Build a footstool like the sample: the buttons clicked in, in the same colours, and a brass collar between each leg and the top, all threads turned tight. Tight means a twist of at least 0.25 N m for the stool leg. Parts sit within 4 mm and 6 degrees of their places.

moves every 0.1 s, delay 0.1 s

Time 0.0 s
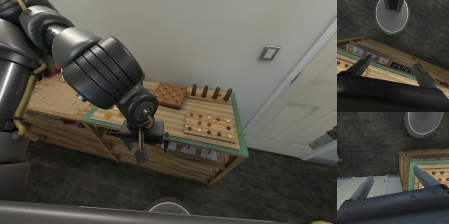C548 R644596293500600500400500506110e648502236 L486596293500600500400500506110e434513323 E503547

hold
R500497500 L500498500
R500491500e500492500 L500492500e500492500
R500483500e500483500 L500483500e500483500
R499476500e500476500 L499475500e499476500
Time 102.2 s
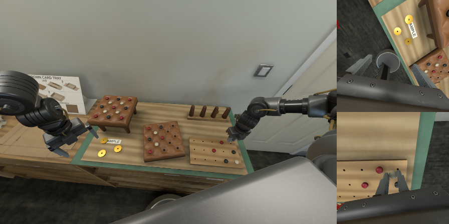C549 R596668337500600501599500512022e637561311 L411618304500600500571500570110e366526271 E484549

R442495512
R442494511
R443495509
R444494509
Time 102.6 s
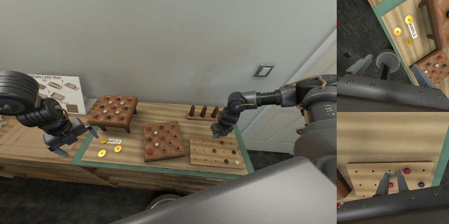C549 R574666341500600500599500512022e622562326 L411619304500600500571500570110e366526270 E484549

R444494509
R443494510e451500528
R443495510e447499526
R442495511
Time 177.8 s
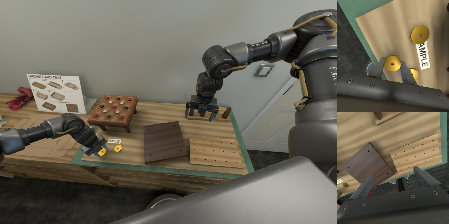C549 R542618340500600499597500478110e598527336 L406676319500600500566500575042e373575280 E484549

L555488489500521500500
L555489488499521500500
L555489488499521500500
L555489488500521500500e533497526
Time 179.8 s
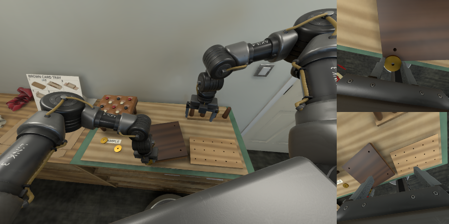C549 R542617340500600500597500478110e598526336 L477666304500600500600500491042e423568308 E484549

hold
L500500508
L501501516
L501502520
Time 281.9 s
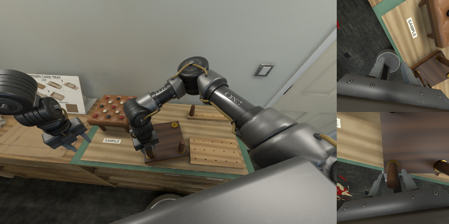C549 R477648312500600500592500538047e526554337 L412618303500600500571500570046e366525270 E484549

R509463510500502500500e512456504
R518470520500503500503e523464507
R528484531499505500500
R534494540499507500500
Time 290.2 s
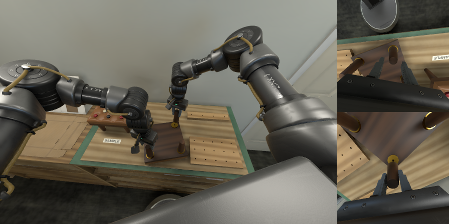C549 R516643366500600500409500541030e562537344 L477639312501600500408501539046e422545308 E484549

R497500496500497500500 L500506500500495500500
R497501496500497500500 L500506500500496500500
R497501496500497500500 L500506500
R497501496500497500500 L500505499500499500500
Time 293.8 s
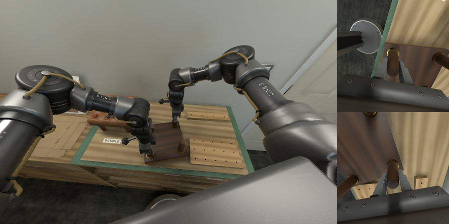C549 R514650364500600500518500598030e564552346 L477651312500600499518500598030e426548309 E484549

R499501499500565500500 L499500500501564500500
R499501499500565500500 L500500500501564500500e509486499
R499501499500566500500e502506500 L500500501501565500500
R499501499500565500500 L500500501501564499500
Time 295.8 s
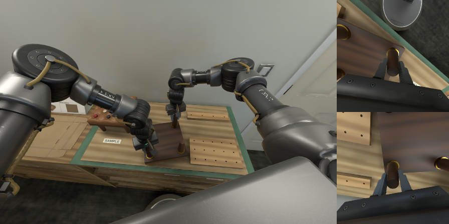C549 R514651364500600500402500480030e567560345 L477651312500600500403500477041e434537309 E484549

hold
R499501499500500500500
L499500500500500499500
R500501500
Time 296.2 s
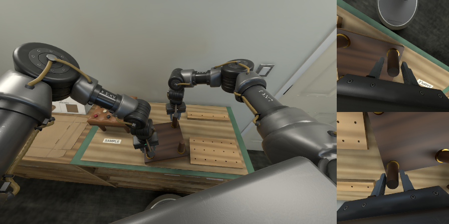C549 R514651364500600500402500482047e567560345 L477651312500600500402500480047e434536309 E484549

hold
hold
hold
R500501500500476500500 L500501500500475500500
R500502500500452500500e498489501 L500503500500451500500e487520502
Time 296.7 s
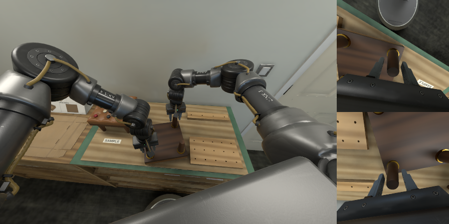C549 R514651364500600500404500473047e566560345 L477651312501600500404501470047e433537309 E484549

R499503500500437500500 L500504500500436500500e482527502
R499504500500437500500 L499504499500436500500e484525501
R499504500500437500500 L500504500500436500500
R501504499500437500500 L501505499499436500500
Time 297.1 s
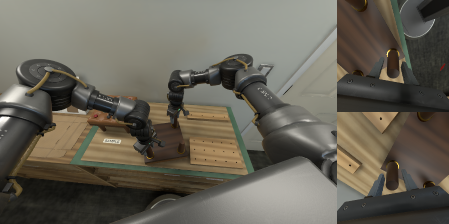C549 R514653364501600500457500410047e565555346 L477652312501600500462500408047e428547309 E484549

R501502500500436501500e495486500 L501503500499435500500
R501504500500437500500 L500504500500436501500
R500504500500436500500 L499504500500436501500
R499504499500437500500 L500505499500436500500
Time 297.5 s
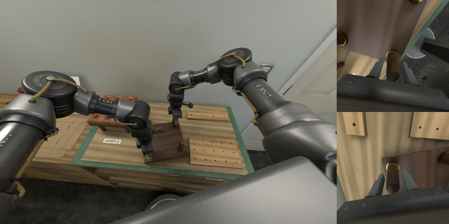C549 R514655364500600500543500409047e562551346 L477655312500600500547500412047e425554309 E484549

R499503500500437500500 L500504500500435500500e496512499
R500503500500437500500e495496500 L500504500500436500500e499508500
R501504500500437500500e499502500 L500503500500436500500
R501503500500438500500e500503500 L500503500500437500500
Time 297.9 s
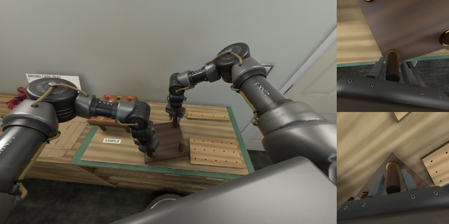C549 R514655364500600500597500475047e560549346 L477655312501600500598499481047e423558309 E484549

R500504500500437500500e500503501 L500504500499436500500
R499504500500437500500e499504500 L500504500499436500500e500510499
R499504500500436500500e501505500 L500504499500435500500e502502500
R500504499500437500500e501502500 L500504499500436501500e501501500
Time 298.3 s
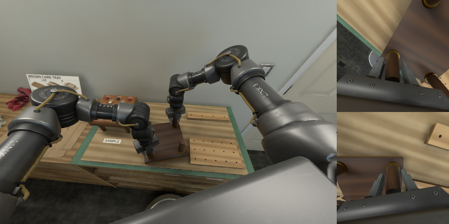C549 R514657364500600500582500557047e560551346 L477657312501600500577500564047e423562308 E484549

R501503500500437500500e500503500 L501504500500436500500e499507499
R501504500500437500500e500503500 L500504500499436500500e502503500
R499504500500437500500e500503500 L500504500499436500500e502502500
R500504500500437500500e500504500 L500503500500436500500e501503500
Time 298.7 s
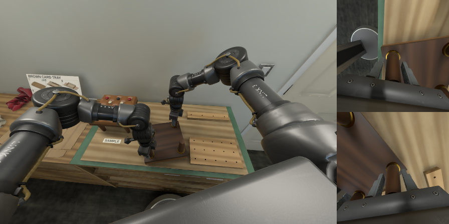C549 R514659364500600500509500600047e559551346 L477659313500600500499500600047e423563308 E484549

R500503500500436500500e500501500 L500504499500435500500e499505499
R500503500500436500500e499502500 L500504499500435500500e499506499
R500502500500437500500 L500502500500436500500e498510498
R500501499500441500481 L500501500499440500481e501502500
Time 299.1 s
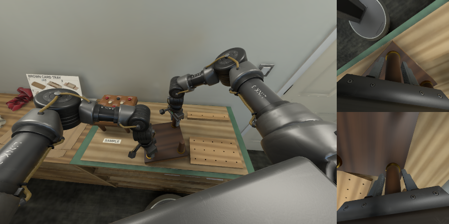C549 R514660364500600500429500570047e559552346 L477660312500600500421500562047e422566308 E484549

R500499500500461500500 L499500500499461500500
L499500500500483500500
R500500500500497500500
hold
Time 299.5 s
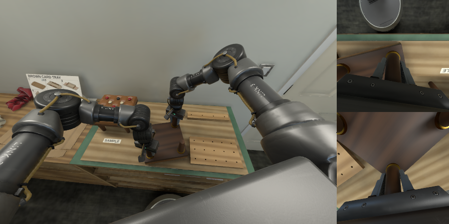C549 R514660364500600500409500542036e557549345 L477660312500600500405500531036e422566308 E484549

hold
R500500500500500500490 L500500499500500500490
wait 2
R500500500500525500500 L500500499500524500500e505491502
R500500500500549500500 L500500499500549500500
R500500500500563500500 L500500499500563500500
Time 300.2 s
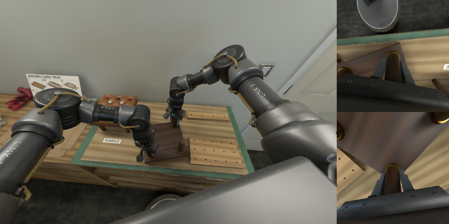C549 R514660364500600500427500568036e559552346 L477660312501600500419501558036e423563308 E484549

R500500500500563500500 L500500499500564500500
R500500500500563500500 L500500499500563500500e509484503
R500500500500563500500 L500500500500563500500
R500500499500564500500 L500500500500564500500
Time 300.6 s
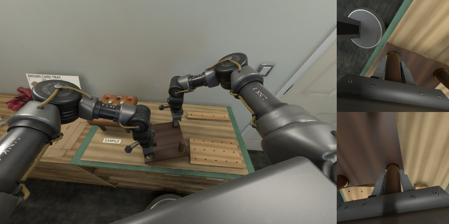C549 R514659364500600500504500600036e562557346 L478659312501600500492501600036e426556309 E484549

R500500499500564500500 L500500500501564500500
R500500499500564500500 L500500500501564500500e511484502
R499500499500563500500 L500500500501563500500
R499500499500563500500 L500500500501563500500e504495501
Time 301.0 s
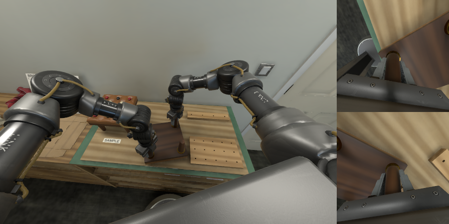C549 R514660364500600500580500560036e565564345 L477660312500600499572500569035e430552310 E484549

R499500499500563500500 L500500501501563499500
R499500499500564500500e502507499 L500500501501564499500e497503500
R499500499500564500500e502503499 L501500501501564499500
R499500499500563500500e500499500 L501500501501563499500e497503500
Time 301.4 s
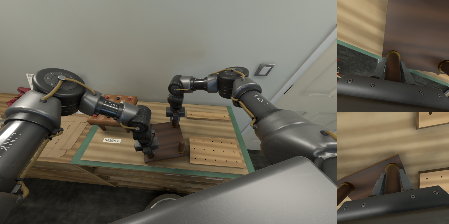C549 R514660364500600500597500477036e566567345 L477660312500600499599500490036e430551310 E484549

R499500499500563500500e499501500 L501500501501563499500
R499500499500563500500e500498500 L501500501500562499500e496504500
R499500499500564500500 L501500501500564499500
R498500499500563500500e499499500 L502500501500563499500e496504500
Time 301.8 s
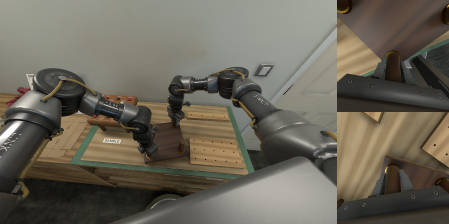C549 R514660364501600500545500410036e566567344 L477660312499600500556500417036e430551310 E484549

R498500499500563501500 L502500500500563499500
R498500499500563501500e501498500 L502500500500563499500e496504501
R498500500500564501500e501498500 L502500500500564499500
R498500500500563500500e499497500 L502500500500563499500e496504500
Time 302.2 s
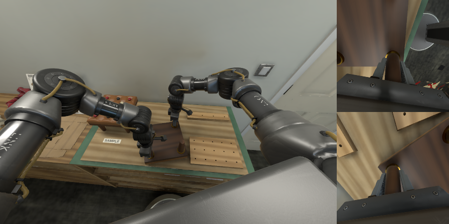C549 R514660364500600500460500408036e566567344 L477660312499600500473500404036e430552310 E484549

R499500500501564500500e499503500 L502500500500564499500
R499500500501563500500e500501500 L502500500499563499500
R499500500501559500511 L501500499500559499511
R499500500501539500500 L501500499500539500500
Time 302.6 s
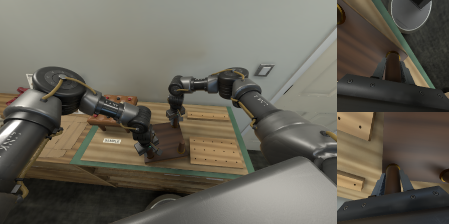C549 R514660364500600500402500479036e566568344 L477660312500600500406500466039e432549310 E484549

R499500500500517500500 L501500499500517500500
hold
hold
hold
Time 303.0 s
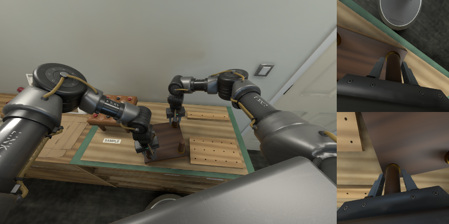C549 R514660364500600500401500485047e566569344 L477660312500600500404500472047e433548310 E484549

hold
hold
hold
hold
R500500500500476500500e499492501 L500500500500476500500
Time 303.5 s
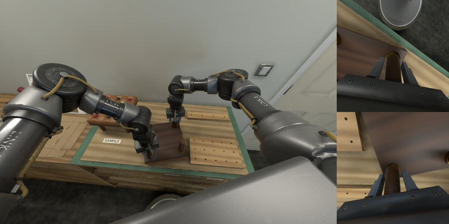C549 R514660364500600500401500485047e566569344 L477660312500600500404500472047e433548310 E484549

R500500500500452500500 L500500500500451500500
R499499500500438500500 L500500500500437500500
R499500499500438500500 L500500500500436500500
R500500500500437500500e497485501 L500500500500436500500
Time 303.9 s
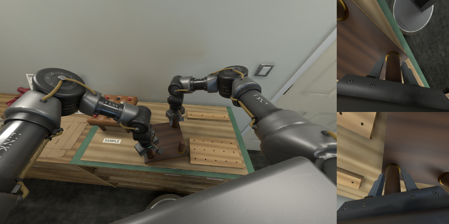C549 R514660364500600500429500430047e565565345 L477660312500600500440500420047e429553310 E484549

R501500500500437500500 L500500499500436500500
R500499500500438500500 L500500500500436500500
R500499499500438500500e494484501 L500500500500436500500
R500500500500438500500 L500500500499437500500
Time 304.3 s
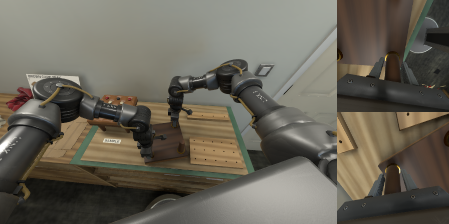C549 R514660364500600500507500400047e562559345 L477660312500600500524500403047e425560309 E484549

R500499500500437500500 L500500500500436500500
R500500500500437500500 L500500500500436500500
R500499500500437500500 L500500499500436500500
R500500500500437500500e494494500 L500500499500436500500e500502500
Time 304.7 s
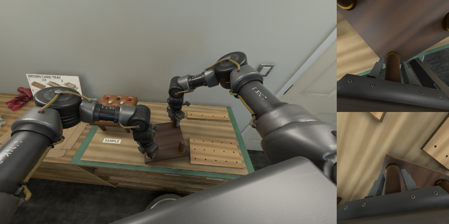C549 R514660364500600500581500442047e560553346 L478660312501600500590499457047e422566308 E484549

R500500499500438500500e499498500 L500500500500437500500
R500500499500437500500e501502500 L500499500499436500500e503497501
R500500500500437500500 L500500500499435500500e500500500
R500500500500438500500e500500500 L500500500500436500500e500500500
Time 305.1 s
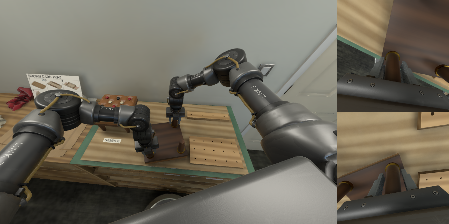C549 R514660364500600500597500523047e559553346 L477660312501600500591500542047e422565308 E484549

R500500500500437500500e502502500 L500500500500436500500e503497501
R500500500500438500500e501501501 L500500499499437500500
R500499500500437500500e500500500 L500499500499436500500e500500500
R500499500500438500500e500500500 L500500500499436500500e500501500
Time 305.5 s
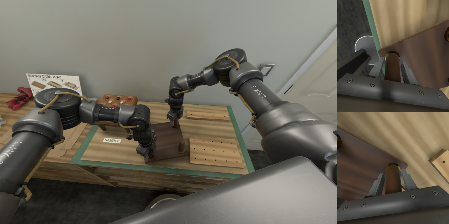C549 R514660364500600500545500589047e559553346 L477660312501600500525500597047e422566308 E484549

R500500500500437500500e500500500 L500500500500436500500e501501500
R500500500500437500500e500501500 L500500499500436500500e503498501
R499500500500438500500 L500500500500437500500
R500500500500437500500 L500500500499436500500
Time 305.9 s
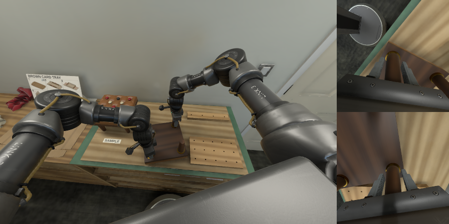C549 R514660364500600500462500592047e559552346 L477660312501600500442500581047e423565308 E484549

R500499500500441500482 L500500500499440500482e501501500
R500499499499461500500 L499500500500460500500
R500500499500484500500 L500499500500483500500
R500500500500497500500
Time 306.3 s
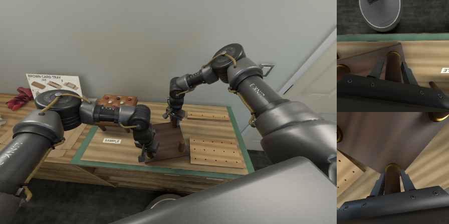C549 R514660364500600500413500549036e557549345 L477660313501600500404500527036e423566308 E484549

hold
L500500499500501500500
R500500500500500500490
L500500499500501500490
hold
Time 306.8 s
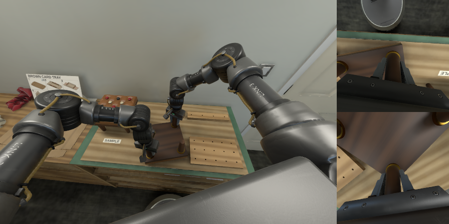C549 R514660364500600500412500548035e556549345 L477660312500600500403500526035e422566308 E484549

hold
R500500500500524500500 L500500499500524500500e504491502
R500500500500548500500 L500500499500549500500
R500500500500563500500 L500500499500564500500
R500500500500563500500 L500500499500565500500
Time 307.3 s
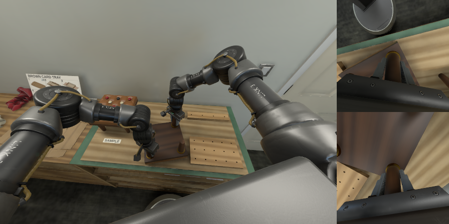C549 R514660364500600500448500585035e559552345 L477660312501600500429500571035e424562308 E484549

R500500500500563500500 L500500499500564500500e507486502
R500500500500562500500 L500500499500564500500
R500500499500563500500 L500500500500564500500e508482502
R500500499500563500500 L499500500501565500500
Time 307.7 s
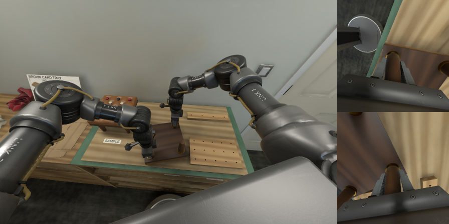C549 R514661364500600500532500595035e562559345 L478661312501600499511501599035e427557309 E484549

R500500499500562500500 L499500500501563500500
R500500499500563500500 L500500500501564500500
R500500499500563500500 L500500501501565500500e505495501
R499500499500563500500 L500500501501564499500
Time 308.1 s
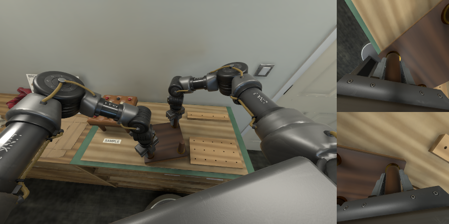C549 R514660364500600500592500538035e565565345 L477661312500600499583501555035e430552310 E484549

R499500499500563500500 L500500501501564499500e499500500
R499500499500563500500e501503499 L500500501501564499500e499501500
R499500499500563500500 L501500501501565499500e498503500
R499500499500562500500e500500500 L501500501501564499500e499501501
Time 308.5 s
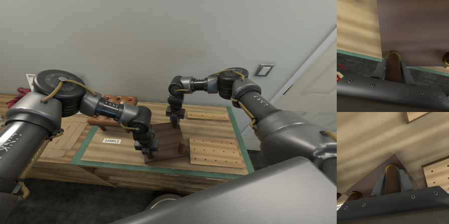C549 R514660364500600500589500454035e566568345 L477660312499600499596500471035e430552310 E484549

R499500499500562500500e499500500 L501500501501564499500e497502500
R498500499500562500500e498497500 L501500501500564499500
R498500499500563500500e498501500 L502500501500564499500e498501500
R498500499500563501500e501499500 L502500501500564499500
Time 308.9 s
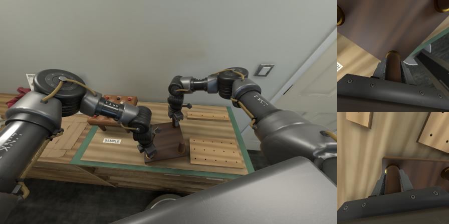C549 R514660364501600500523500403035e565568345 L477661312499600500538500408035e430552310 E484549

R498500499500562501500 L502500500500564498500e496502500
R498500500500562501500e501499500 L502500500500564499500e499500500
R498500500500562501500 L502500500500563499500e496505500
R498500500501563500500e499499500 L502500500500564499500
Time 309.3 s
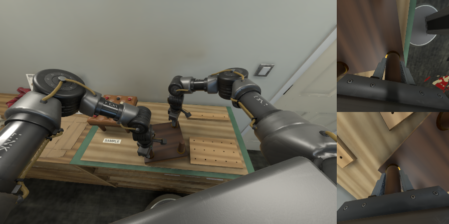C549 R514660364500600500442500419035e566568344 L477661312500600500454500411035e430552310 E484549

R499500500501564500500 L502500500499565499500
R499500500501559500511e501506499 L501500499500561500511
R499500500500538500500 L501500499500539500500
R499500500500516500500 L501500499500517500500
